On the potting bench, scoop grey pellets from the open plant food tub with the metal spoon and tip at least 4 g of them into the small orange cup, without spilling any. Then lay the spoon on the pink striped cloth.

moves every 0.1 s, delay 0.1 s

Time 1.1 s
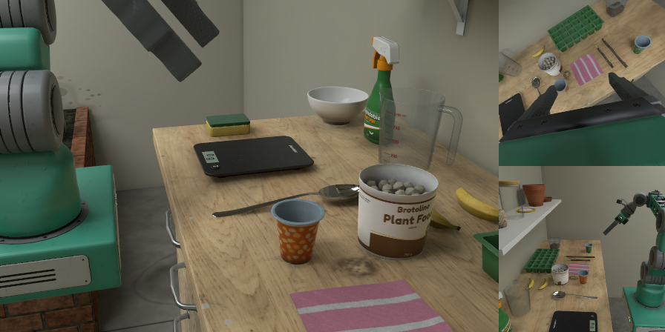C523 R489524376564577500493506400110e414483448

hold
R505502501502502501500
R512505503504505502493
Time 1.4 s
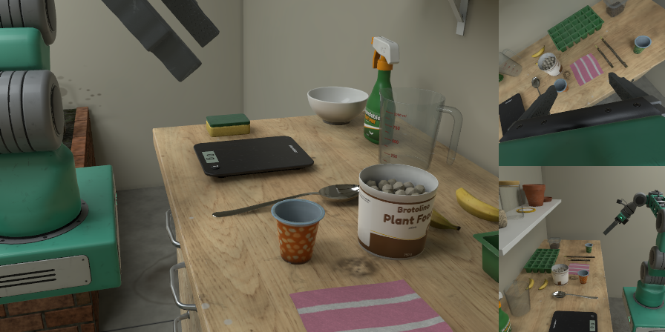C523 R489524376564577500493506400110e414483448

R526511506509511503500
R540518510514518505486
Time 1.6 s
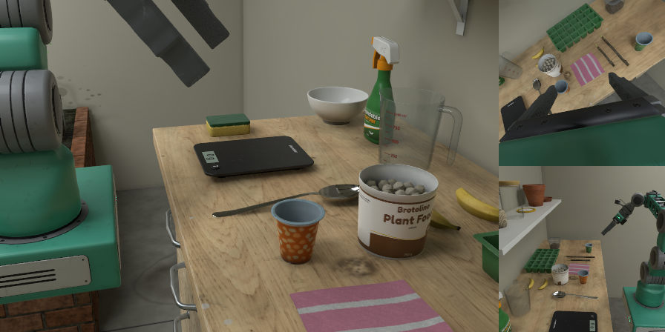C523 R492525377563578500488510401106e413483447

R551524514518524507500
R557526517520527508493
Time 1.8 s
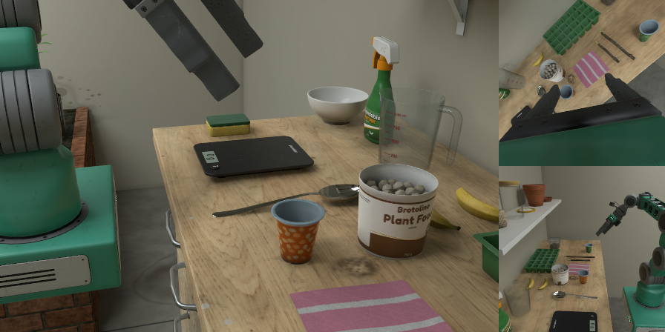C523 R499528378560580501479517404096e410483445

R555528524521529508500
R549529533521532507492
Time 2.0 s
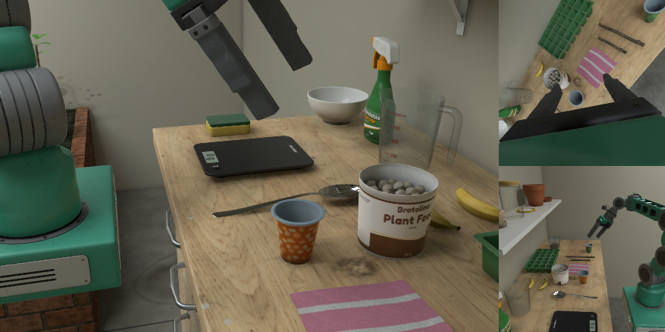C523 R513535383554584502456531416089e409482440

R539531544521534507500
R530531552520536507492
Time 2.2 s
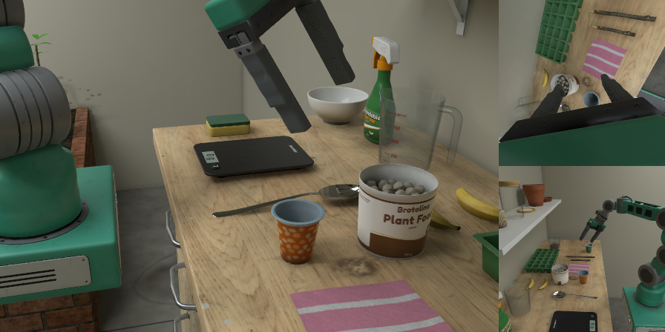C523 R521539388551586503441538428081e411482435

R523533558521538508500
R514534562521539507491
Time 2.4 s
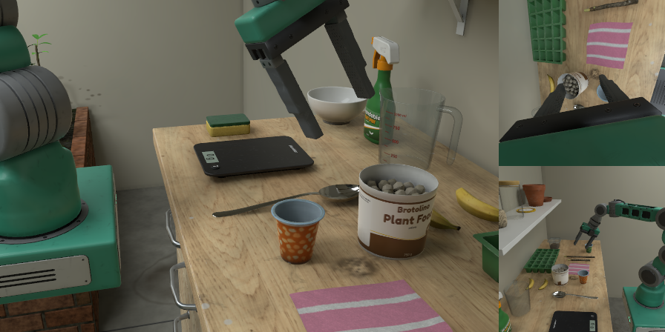C523 R528547400546589504420543458073e412482432

R505535564521540506500
R496536564521541506491
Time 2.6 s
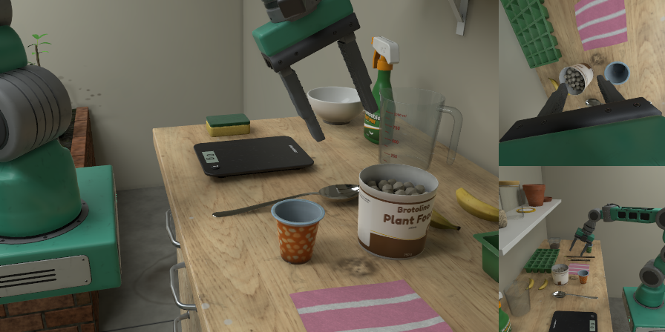C523 R531554413542590505410543488063e413482431

R490535561521541505500
R484537559521543505492
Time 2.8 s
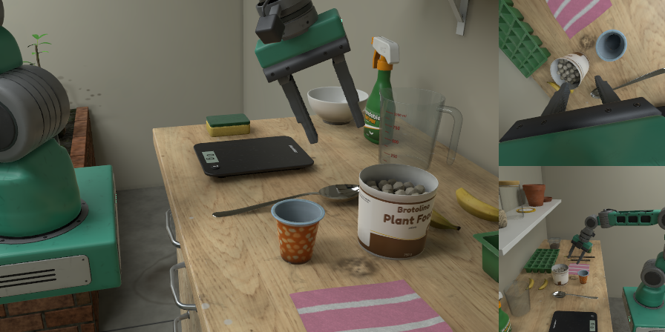C523 R530562426540591506410539520055e412482431

R480538554522544505500
R479538548522544504500
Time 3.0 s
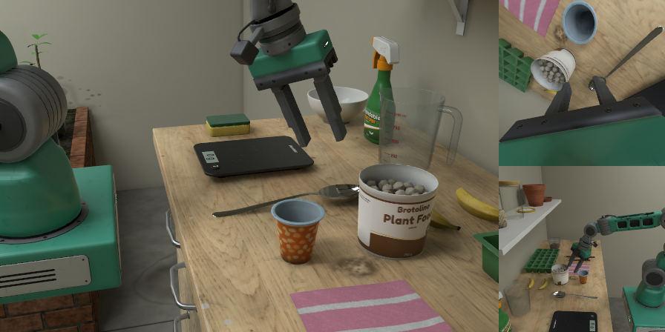C523 R528567435540592506416533544047e410483430

R481539537522542503500
R486537524520538502500
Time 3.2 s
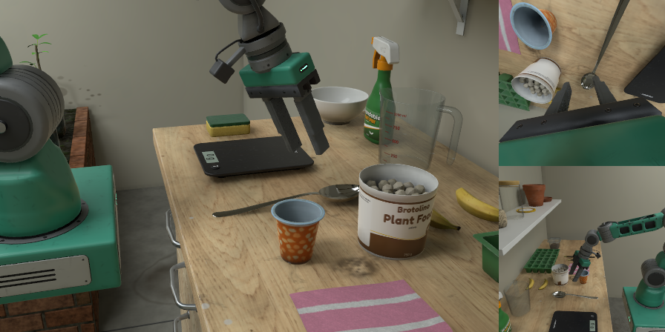C523 R522577447540591508439519577047e409483429

R491531512517530501500
R495522504512520500497
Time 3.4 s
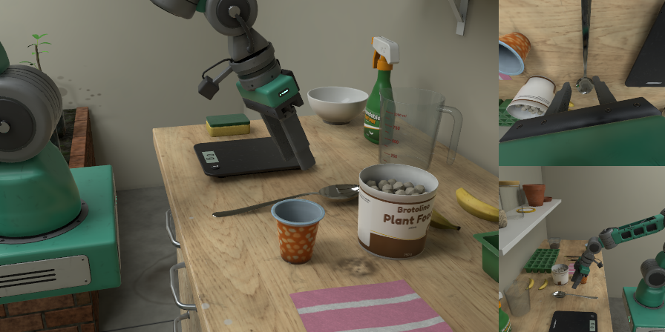C523 R520584451541591510461508592047e409484428

R498512500507511500500
R499505499
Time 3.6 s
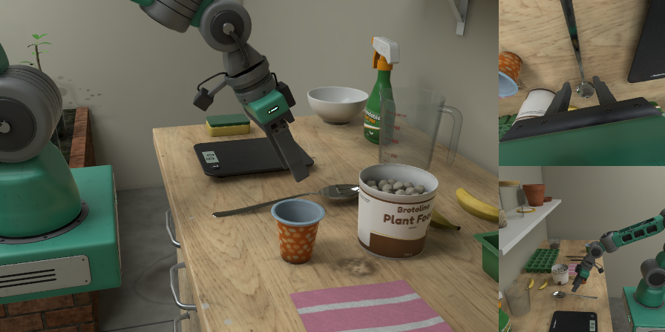C523 R519588451542590511472501596047e409485428

hold
hold
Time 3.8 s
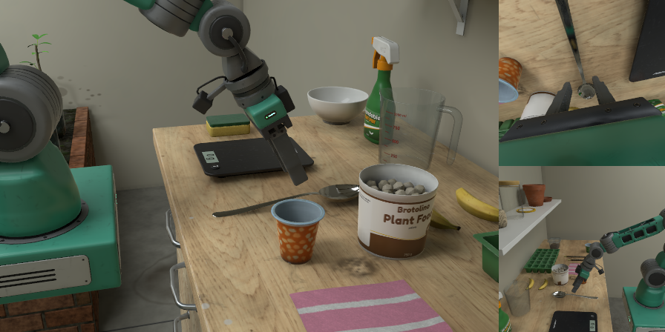C523 R519589451543590511475500597044e409485428

hold
hold
R501504501500500498497
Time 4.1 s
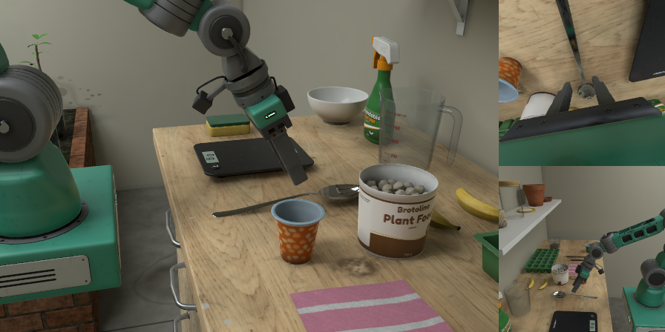C523 R519589451543590511475500597044e409485428

R502510501501500496488
R503518502502500493500
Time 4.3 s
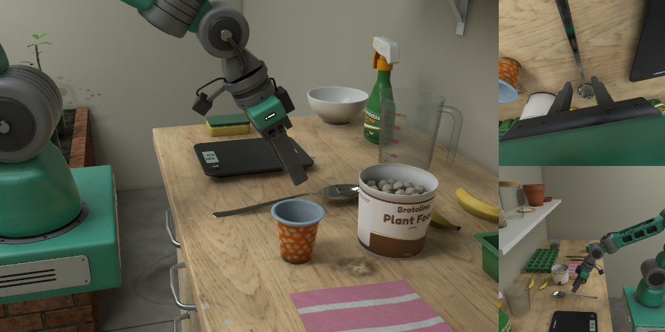C523 R519589451543589512475500597041e409485428

R504522502503500491495
R504521503502500491500
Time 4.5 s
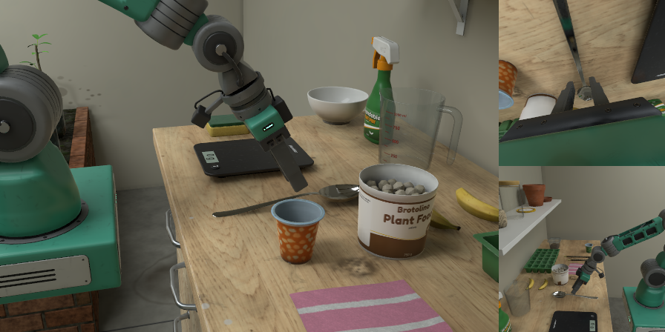C523 R520594452548587513475500597028e409485428

R503518502502500492500
R503512501501500494500
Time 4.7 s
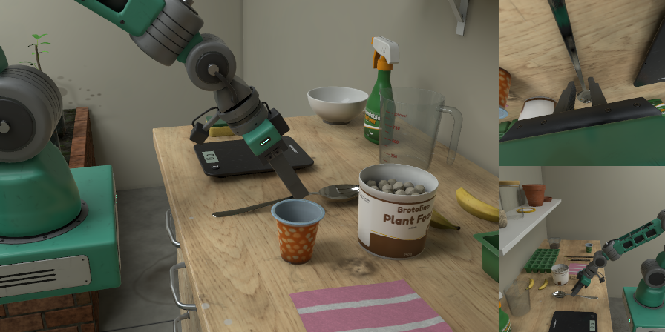C523 R521597452552584514475500597028e410486429

R502508500501500497500
hold
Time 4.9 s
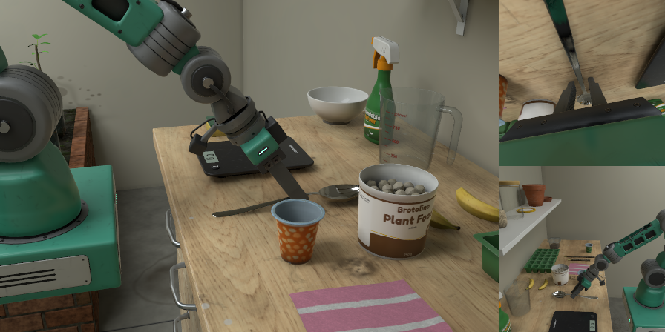C523 R522600452556581515475500597028e411487429

hold
hold
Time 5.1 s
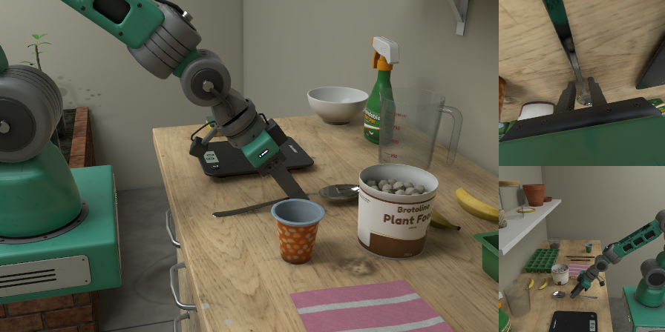C523 R522601453556581515475500597028e412487429

R500500500500500499472
hold
hold
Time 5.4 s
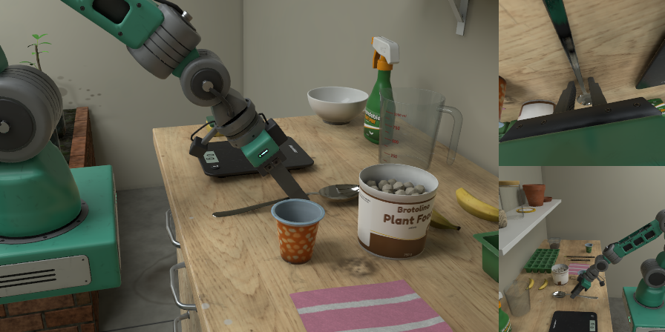C523 R522601453557581515475500597028e412487429

hold
hold
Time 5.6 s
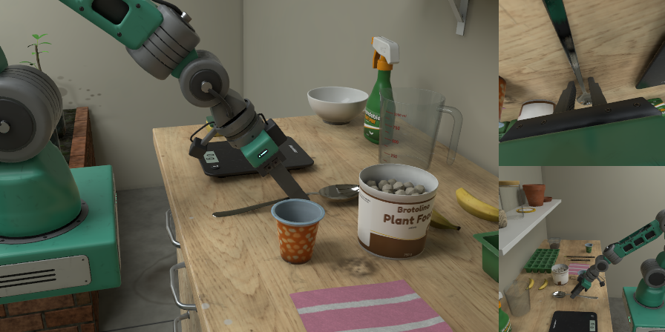C523 R522601453557581515475500597028e412487429

hold
hold
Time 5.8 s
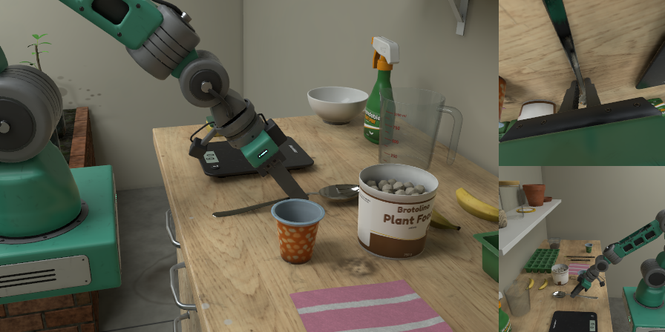C523 R522601453557581515475500597015e412487429

hold
hold
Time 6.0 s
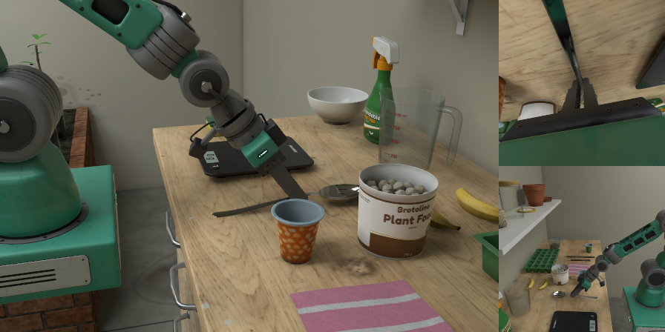C523 R522601453557581515475500597009e412487429

hold
R501496501
R503492502500501501500
R507483505502506500500
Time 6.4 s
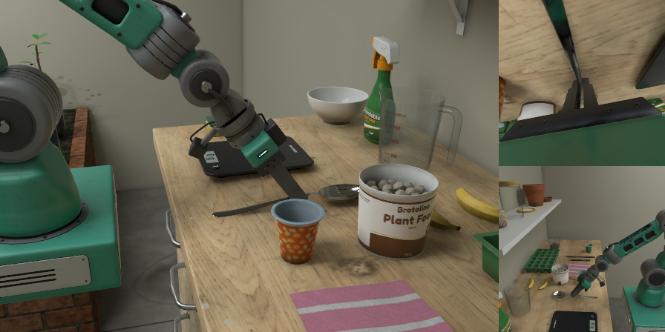C523 R522601453557581515475500597009e412487429

R510477509505512500500
R513471515509521500500
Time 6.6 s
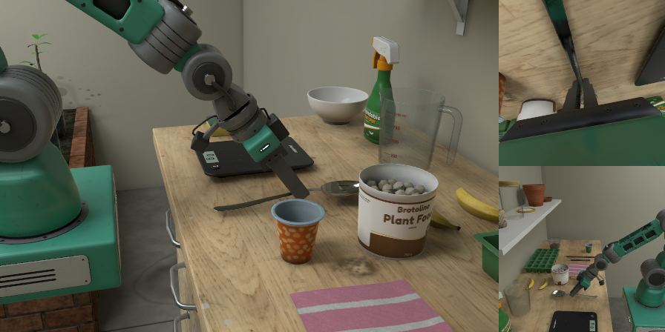C523 R522599453557581514476500597009e411487429

R513471520513529501500
R517468524517537501500
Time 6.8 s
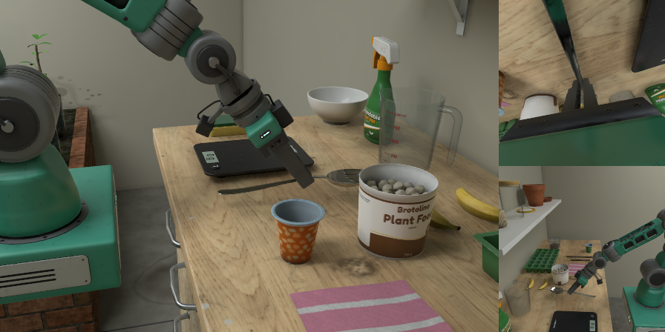C523 R524594455558580512486496599009e411486428

R520467525520542501500
R524466522521544499500
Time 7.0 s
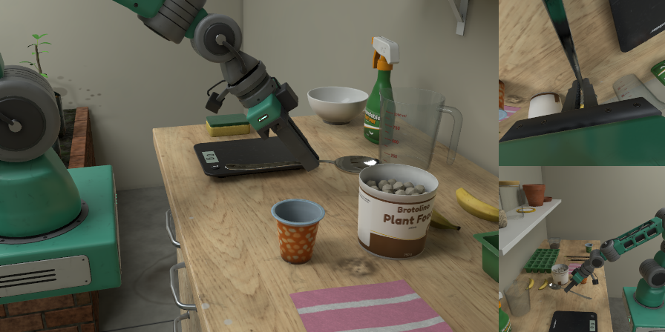C523 R528586460560580505516482597009e413485428

R526468516522544497500
R528468508523544494500
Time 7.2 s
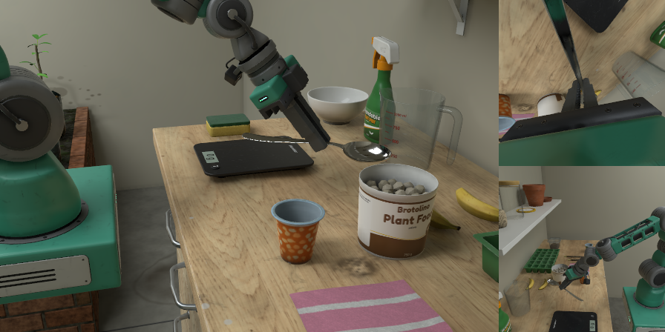C523 R532581464560580500537472588009e418485430

R530469501523543492500
R531469494523543490500
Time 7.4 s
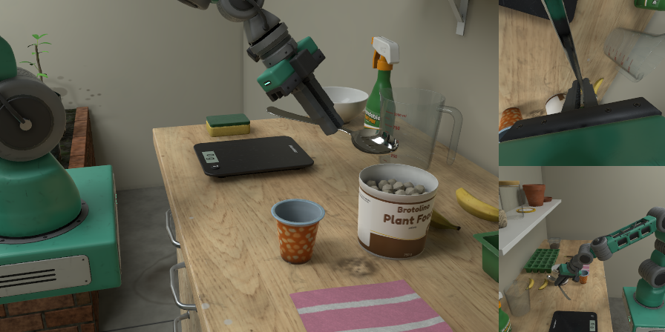C523 R539573467561579492566456561009e422485433

R532469489523542488500
R531470482523541487500
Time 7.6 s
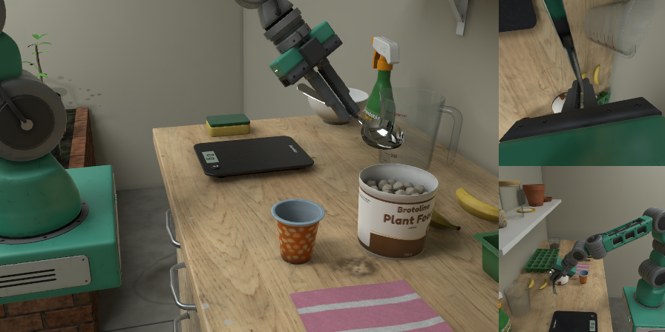C523 R545567466562577485577444531009e427485437

R531473474523541485500
R529477467524540484500
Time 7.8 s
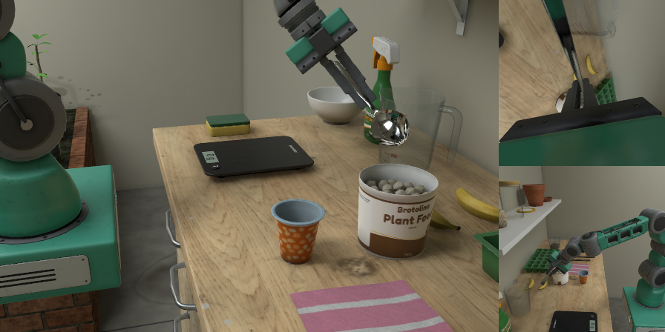C523 R551561463563574479576435498009e431486439

R526479461524538482500
R522482458523536481500
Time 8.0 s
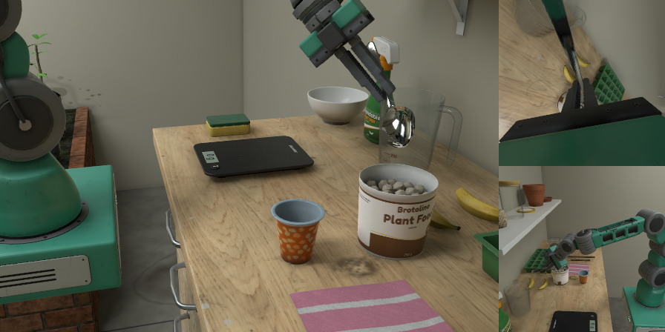C523 R557556457564572473564430467009e434487441

R518484458523534481500
R514488459522531482500
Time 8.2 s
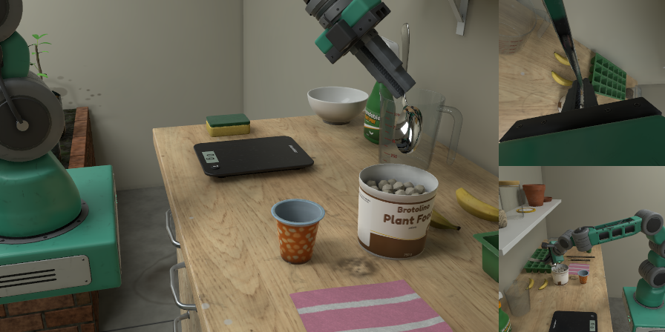C523 R562552448566568468543431441009e436487440

R509490462519527483500
R505493472514519487500
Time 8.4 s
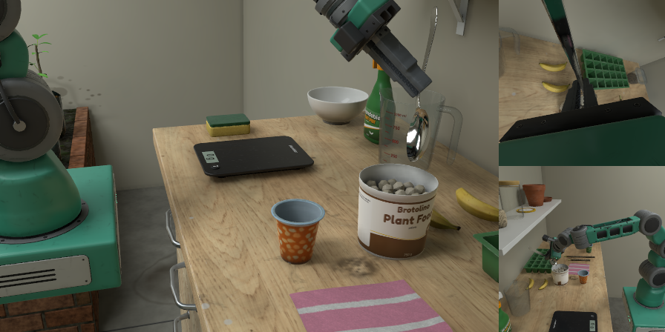C523 R564550442566566465525436427009e436488439

R503496483509512491500
R501498491504506496500
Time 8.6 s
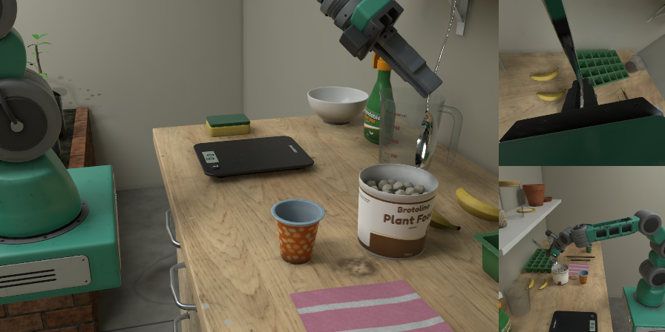C523 R566548433567563461501446416009e436488438

hold
R500500500
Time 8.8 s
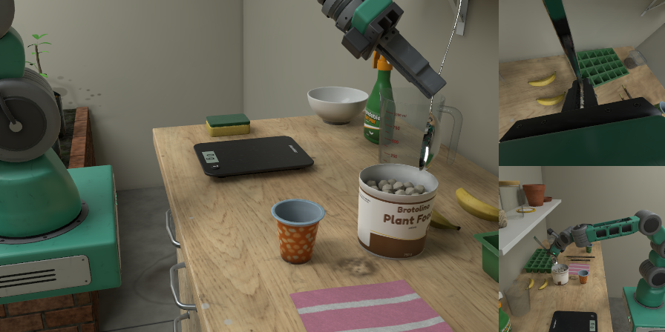C523 R566548431568562460495449414009e436488438

R500500501500500500500
hold
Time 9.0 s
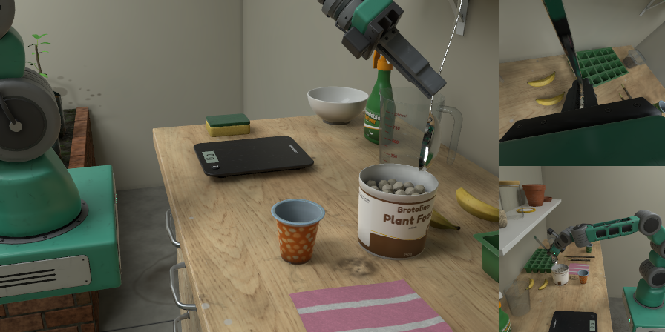C523 R566548431567562459495449414009e436488438

R500502500
R499506500
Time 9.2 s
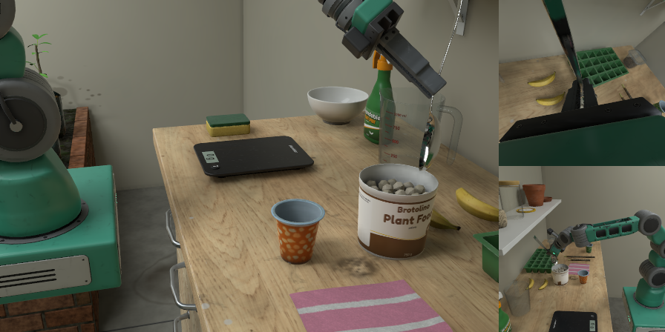C523 R566548431567562459494449414009e436488438

R498512500500499501500
R497518501
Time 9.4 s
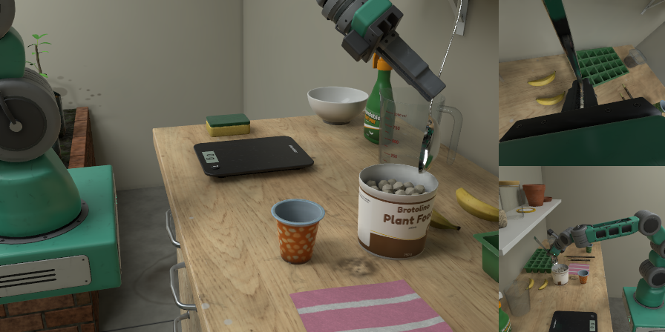C523 R566549431567562459495449414009e436488438

R496520500501498502500
R495519500501499503500
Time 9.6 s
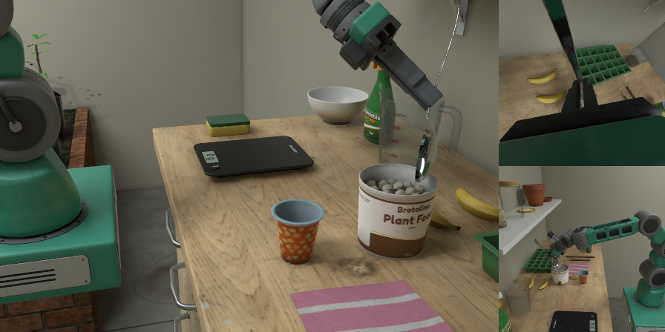C523 R565553431567563460496449414009e436488438

R493515499500499503500
R491515500500500503500
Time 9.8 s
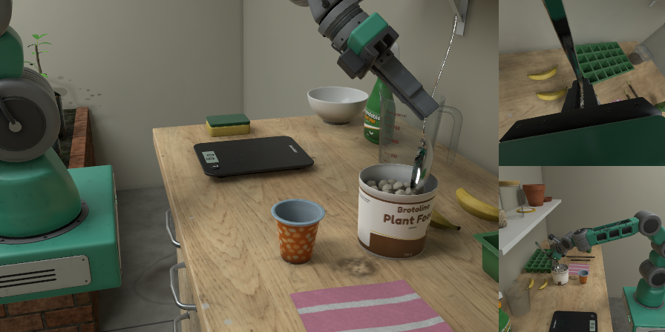C523 R564557431566564461497450413009e436489438

R491514500500500503500
R491514500501500504500
